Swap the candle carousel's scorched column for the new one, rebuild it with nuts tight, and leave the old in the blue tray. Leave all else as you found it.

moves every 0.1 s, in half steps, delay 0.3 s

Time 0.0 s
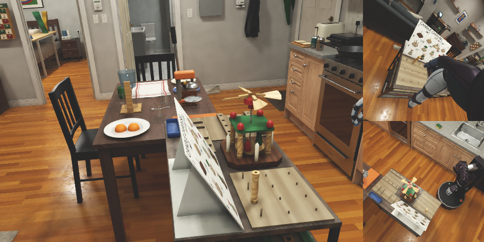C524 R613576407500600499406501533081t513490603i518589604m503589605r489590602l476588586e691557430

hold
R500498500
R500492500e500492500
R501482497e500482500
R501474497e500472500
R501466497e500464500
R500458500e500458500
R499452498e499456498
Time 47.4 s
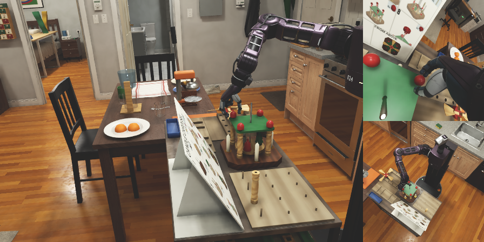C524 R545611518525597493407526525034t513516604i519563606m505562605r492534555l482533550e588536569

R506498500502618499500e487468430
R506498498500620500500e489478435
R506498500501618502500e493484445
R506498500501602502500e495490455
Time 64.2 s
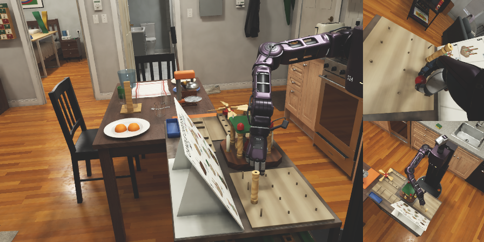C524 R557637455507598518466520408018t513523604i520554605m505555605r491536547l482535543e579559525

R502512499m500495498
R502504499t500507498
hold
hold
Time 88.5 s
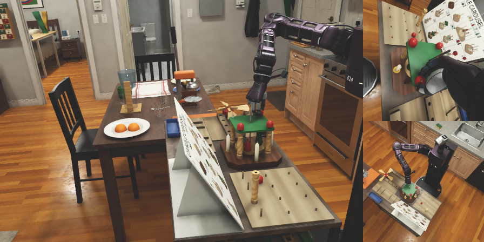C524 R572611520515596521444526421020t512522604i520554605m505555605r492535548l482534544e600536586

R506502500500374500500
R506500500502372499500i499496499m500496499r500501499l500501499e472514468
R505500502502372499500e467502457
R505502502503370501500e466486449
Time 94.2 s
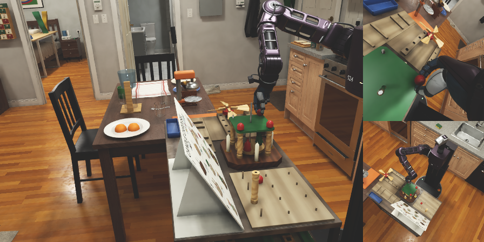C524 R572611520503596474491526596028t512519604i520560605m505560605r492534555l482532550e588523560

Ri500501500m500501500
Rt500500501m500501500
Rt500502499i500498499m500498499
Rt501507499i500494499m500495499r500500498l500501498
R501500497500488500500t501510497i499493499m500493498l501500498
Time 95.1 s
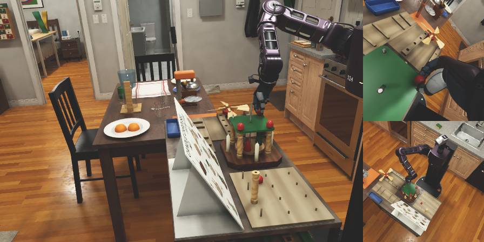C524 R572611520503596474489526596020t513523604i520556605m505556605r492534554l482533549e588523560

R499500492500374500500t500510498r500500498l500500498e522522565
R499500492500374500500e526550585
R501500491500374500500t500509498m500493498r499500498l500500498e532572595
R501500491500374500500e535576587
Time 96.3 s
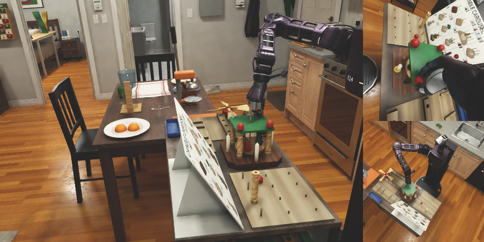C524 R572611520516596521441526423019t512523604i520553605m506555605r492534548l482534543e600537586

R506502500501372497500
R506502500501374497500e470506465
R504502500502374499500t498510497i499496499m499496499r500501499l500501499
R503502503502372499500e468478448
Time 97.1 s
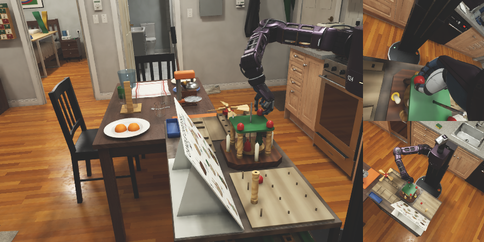C524 R573611520476596511585526455018t515523604i520554605m505554605r492535547l482535543e591541577

R499502503504372498500e490462454
R498502501504380498500t497510497i499495498r500501500e496460458
R497502499502398499500
R499502498502426499500
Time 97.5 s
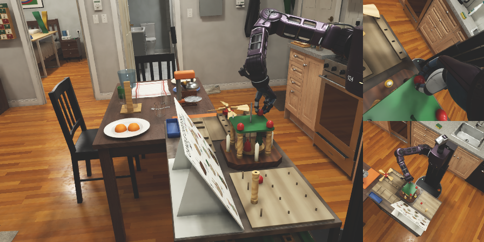C524 R573611520476596489589527538018t514524604i520555605m505554605r492535547l482535542e587530565

R499502498502462499500
R501502497503488501500
hold
hold
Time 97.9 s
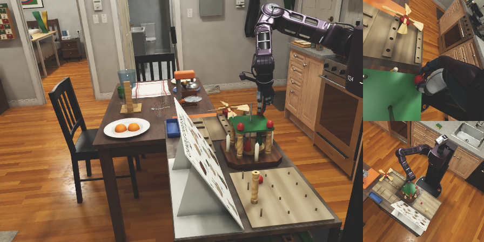C524 R572611520489596476542526587018t514524604i520555605m505555605r492536547l482535542e587525560

R503502497500516500500t499505499i499496499m501497499e499500498
R503502497500536500500t500501500i500499500m500499500
R504502494500570500500t500498500i500502500m500502500e498506501
R504502494500598500500t501496500i500504500m499504500
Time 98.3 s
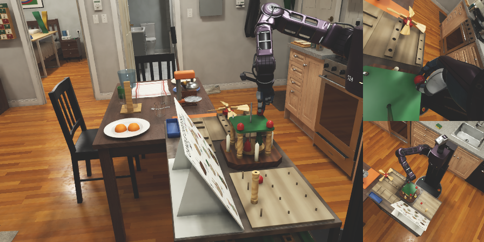C524 R572611520490597476538526589018t513524604i520555605m505555605r492536547l482535542e587525560

R504502494500618500500t501494500i500506500m500507500r500499501l500500501e503506514
R504500494500618500500t501493500i499506500l500499503
R504500494500620500500t500496500i500504500r500498505l500498505
R502500495500618500500i500501500m500501500r500499504l500499503e512532551
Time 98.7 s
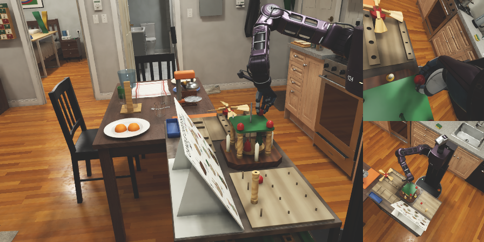C524 R572611520479596484578526557025t513521604i520559605m505558605r492536547l482535542e587526560

R502500495500618500500e516546560
R500500496500616500500r500500502l501500501e523550566
R500500496498618501500
R498500494498620501500r500500502e530524553
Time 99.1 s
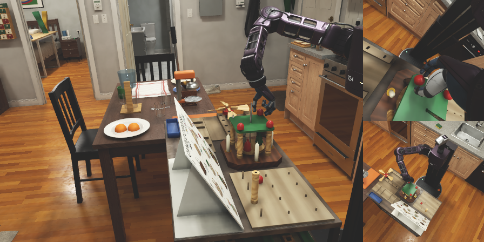C524 R572611520474597505594526480034t513516604i520563605m505563606r492534551l481533547e589529567

R500500494500618500500l500500501e530516546
R500500496500618500500r500500502l500500501e530512542
R499498498498618501500l500500501e530508537
R497498499498618501500r500500502l500500501
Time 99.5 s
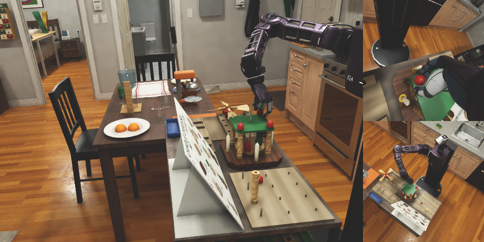C524 R572611520486597522549526417034t513516604i520562605m505563606r492534553l482533547e594536578

R497498499498618501500l500500501e517512521
R497500499498620501500l500500501
R498500501498620501500l500500501
R498500501498618501500
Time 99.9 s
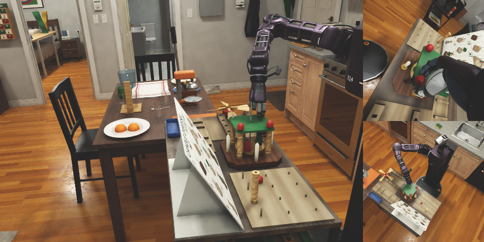C524 R572611520505596526482526405034t513516604i520562605m505563606r492534555l482533549e599537586

R498498501500620500500e484504481
R498500501500620500500e475492469
R501500502501620502500e467478457
R503500501501620502500e463452442
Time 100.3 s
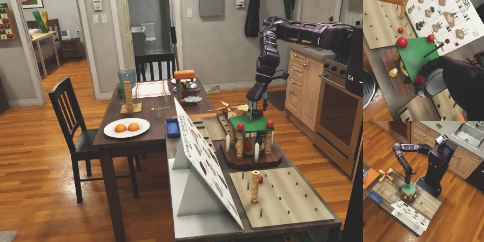C524 R572611520522597514418526449034t513516604i520562605m505563606r492534556l482533550e600540587

R503500503500620500500e465436426
R503500503500618500500e471438423
R505498502502620499500e475448424
R505498502502616499500e482454430
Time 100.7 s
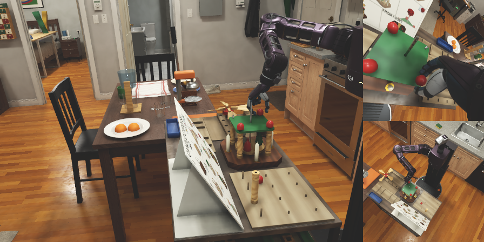C524 R572612520524597490410526536034t513516604i520562605m505563606r492534556l482533550e594536579

R504498500500602500500e488472449
R504500498500580500500e492482464
R504500498500546500500
hold
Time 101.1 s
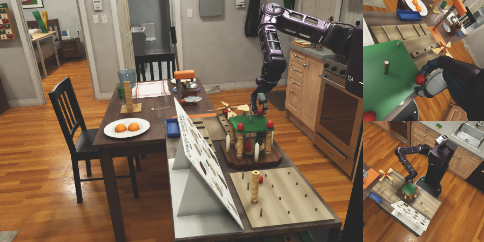C524 R572612520509597476465526590034t513516604i520562605m505563606r492534556l482533550e589525564

hold
hold
Rt500504500i500495500m501494499
hold
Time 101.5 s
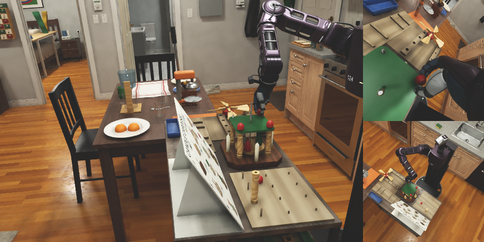C524 R572612520502597474491526596034t513516604i520562605m505563606r492534556l482533550e588523559

Ri500495500
Rt500503500i500495500m500495500
Ri500495500m500501500
Rt499503500i499500500m500501500
Rt499503501
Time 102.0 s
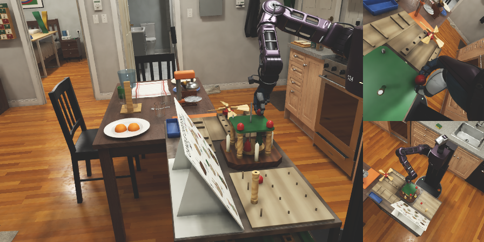C524 R572612520502597474491526596027t513519604i520558605m506558605r492534556l482533550e588523559

Rt499500500i499497499m500499500
Rt501503499i500493499m499496499r500500499l500500499
Rt501504499i500494499r500500497l500500498
hold
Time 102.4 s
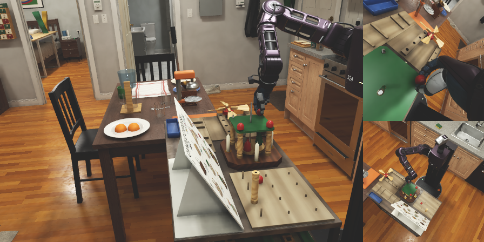C524 R572612520502597474491526596024t512522605i520558606m506558605r492534556l482533550e588523559

Rt500505499l501500498
R501498497500488500500t500507499i499495499r500500498l501501498
R501498497502466499500t500507498r500500498
R499498498502436499500t500506499r500500498l500500498e508490510
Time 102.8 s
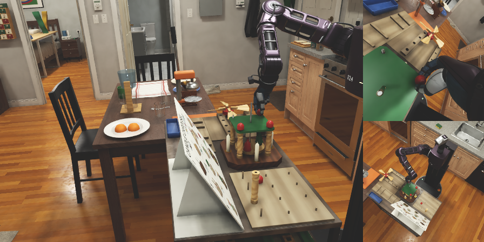C524 R572612520502597474491526596022t513522604i520555605m505556605r492534553l482533548e588523559

R498500496500408500500r500500498l500500498
R498498496500388500500r500500498
R500498496500380500500t500507498i499495498m501497499r500500498l500500498e520522561
R501500493500380500500t499508497i499494498r499501498l500501498e524546581
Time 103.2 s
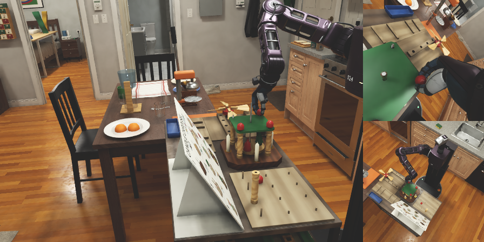C524 R572612520509597476470526592021t513523604i520555606m505556605r492534551l482534546e588522560

R501500493500382500500t499510497m500496499e529566594
R501498493500382500500m500496499e535568585
R501498493500382500500t500509498r500501499e536560572
R502500495500380500500
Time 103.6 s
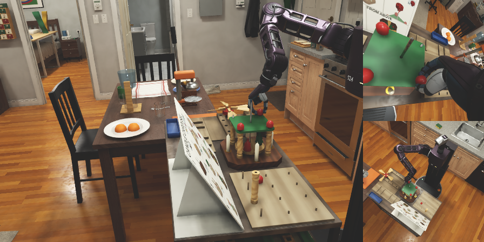C524 R572612520525597492409526532020t513523604i520555605m505556605r492534548l482534543e592526571

R502500495500380500500e525524535
R504500494500380500500
R505498496499382498500
R505498496500382500500
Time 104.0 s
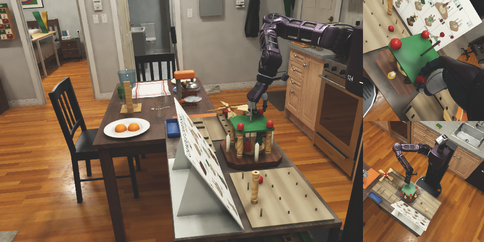C524 R572612520524596510411526463020t513522604i520554605m505556605r492535547l482535543e598536584

R505500496500380500500
R503500497502380499500
R503500497502380499500
R504500498502378499500
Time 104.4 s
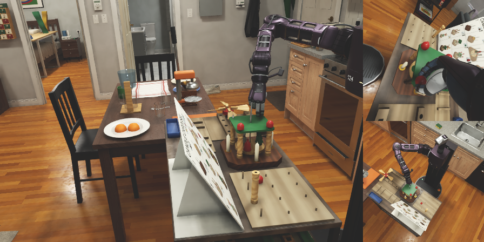C524 R572612520506597525477526406020t513522604i520554605m505555605r492535547l482535543e600538587

R504500498502380499500t498511497i499494499m500496499r500501499e470508463
R504500498502380499500e470494458
R502498499502380499500e469482450
R502498499502380499500e470464443
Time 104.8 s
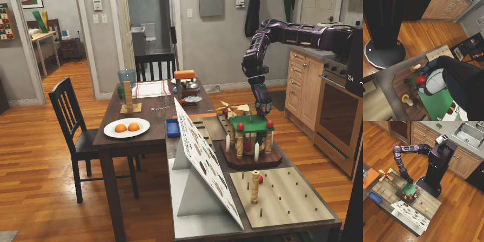C524 R572612520487597523545526415019t513523604i520553605m505555604r492535547l482535543e595542583

R502500499502380499500e475448439
R500500500503380501500e481444438
R500498500503380501500e486454445
R500498500503388501500e492464458
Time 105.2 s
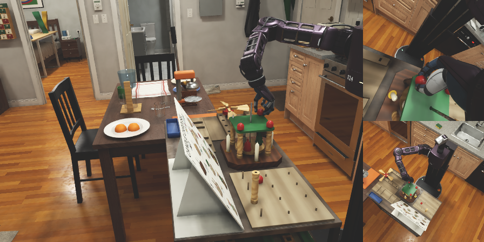C524 R573612520474597502596526486019t513523604i520553605m506555605r492536547l482535543e590539573

R499498498504406500500e494474470
R501496497503428501500
R501494497503446501500
R501492497502458499500e503484492
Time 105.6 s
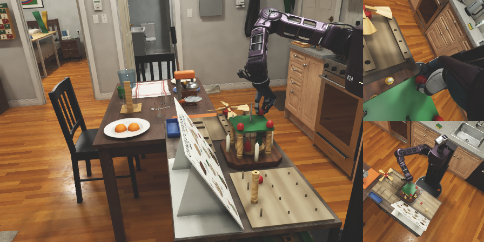C524 R572612520478596485581526552019t513524604i520554606m506556605r492536547l482535543e587529563

R503488497503468501500t499509498i499492498e505472485
R503482497501474502500e508468488
R503480497501478502500
R501480497500482500500
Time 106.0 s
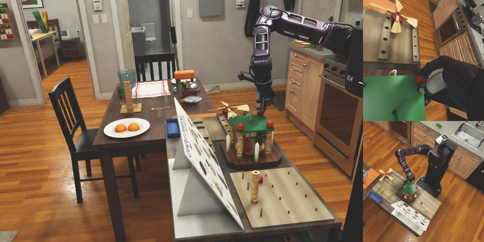C524 R572611521487597478553526581019t512524604i520554606m506556605r492536547l482535543e587527561

R502480499502490499500t501507498i498495498
R500484500t502505499i499496499
R502490499501498502500
Rt502507499m500496499
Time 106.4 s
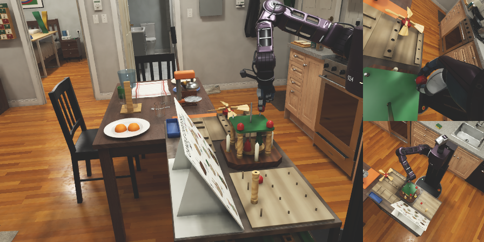C524 R573607520490596476538526589018t510524604i520553606m506556605r492536547l482535543e588522559

Rm500497499
hold
hold
R511496495497524503500
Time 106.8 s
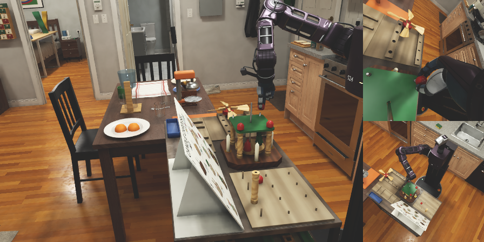C524 R572606520490596476537526589019t511523604i520552606m506555605r492536547l482535543e589521560

R521490494492552507500e510490515
R534482493488580513500e519482525
R541476490487600516500t502507498r500500501e525478531
R542478481486612514500e522490532
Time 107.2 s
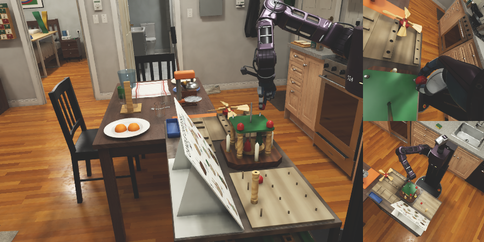C524 R573605520486596476546528584019t511523604i520553606m506556605r492536547l482535543e589521560

R533484469489616511500t503509497i499495498m500496498e509510529
R519490458494618507500t502510497i499494498m500495498e495522515
R509494449497618503500r500500499e487524499
R503498445499618503500e485508480
